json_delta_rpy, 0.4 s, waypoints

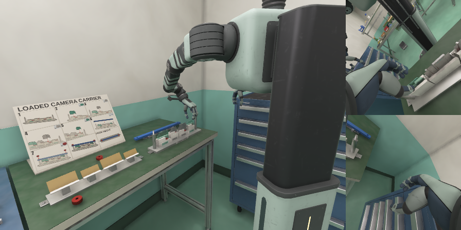R 447 -153 181, 0 0 -100, 100 0 0, 46, tips 13 10 105, 20 69 105, 5 68 105, -8 34 56. L 500 130 107, -4 -2 -100, 77 64 -5, 30, tips 12 -18 104, 20 -61 106, 5 -61 105, -8 -34 55. Base. Camera -467 443 391, 95 -20 -25, -22 -98 -4

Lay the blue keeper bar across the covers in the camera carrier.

{"right": {"position": {"x": -0.2, "y": 0.4, "z": 0.2}, "rotation": {"roll": 0.0, "pitch": -0.1, "yaw": 0.0}, "thumb": {"thumb_x": 0.1, "thumb_y": -0.5, "thumb_z": 0.0}, "index": {"index_x": 0.0, "index_y": 0.2, "index_z": 0.0}, "ring": {"ring_x": 0.0, "ring_y": -0.2, "ring_z": -0.5}}, "left": {"position": {"x": -12.1, "y": -4.0, "z": 19.5}, "rotation": {"roll": 0.2, "pitch": -0.1, "yaw": 26.5}, "grip": 0.56, "thumb": {"thumb_x": 0.0, "thumb_y": 7.8, "thumb_z": 0.0}, "index": {"index_x": 0.0, "index_y": -7.6, "index_z": 0.0}, "middle": {"middle_x": 0.0, "middle_y": -7.6, "middle_z": 0.0}, "ring": {"ring_x": 0.0, "ring_y": 0.0, "ring_z": 0.1}}}
